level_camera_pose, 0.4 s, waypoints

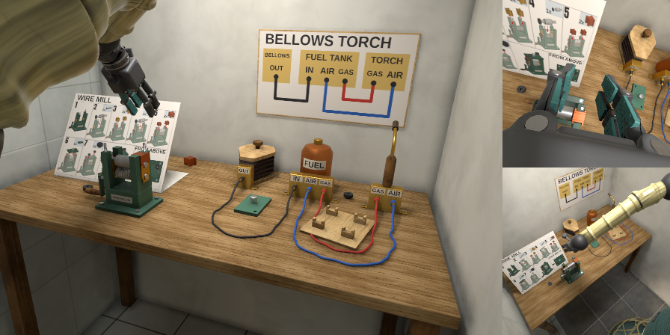R -292 187 1004, 21 79 58, 94 0 -33, 46. Base. Camera 474, 1 34 94, 100 -3 0
R427547501521579558594500467046 B500500500

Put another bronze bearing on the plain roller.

R433528536516587547594500467050
